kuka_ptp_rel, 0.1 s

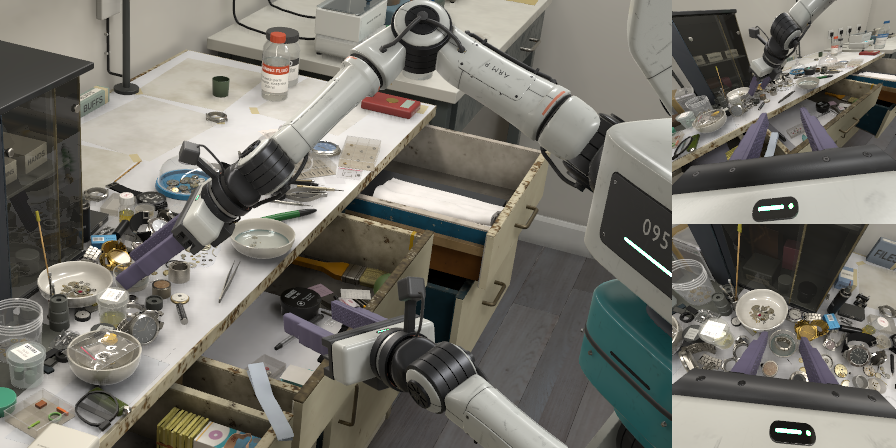R joints -56 128 29 90 -122 40 87, 638 -492 30, 62 -34 -71, -48 -88 0, 60. L joints 64 18 -77 95 -96 22 -19, 472 -208 90, 17 -95 -26, -98 -18 0, 60. Torso joints 261. Camera 967 892 850, -37 -81 -46, -92 38 8

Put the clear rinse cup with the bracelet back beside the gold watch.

; hold
